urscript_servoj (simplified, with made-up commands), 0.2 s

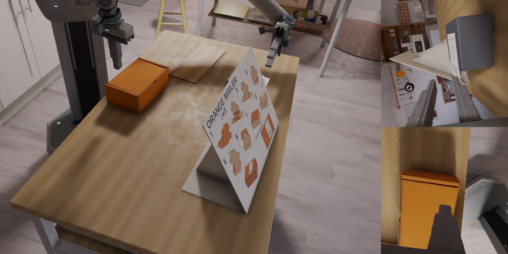R joints 112 0 -108 80 -56 76 -65, 559 123 150, -13 5 -99, -67 -74 5, 0. L joints 88 83 -118 55 17 69 -23, 594 695 120, 76 -63 -17, -13 11 -99, 30. Torso joints 662. Base. Camera 1572 33 768, -70 26 -67, 29 95 6
right: servoj([1.9547, -0.0065, -1.8837, 1.4005, -0.9818, 1.3323, -1.1367])
right: rq_move(255)
left: servoj([1.5311, 1.4525, -2.0583, 0.9583, 0.2885, 1.2108, -0.3984])
left: rq_move(195)
set_torso([0.662])
set_base([0.000, 0.000, 0.0000])

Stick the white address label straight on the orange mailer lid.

right: servoj([1.9558, -0.0056, -1.8833, 1.4035, -0.9815, 1.3316, -1.1350])
right: rq_move(254)
left: servoj([1.4174, 1.3597, -2.0635, 0.8575, 0.4068, 1.2411, -0.4725])
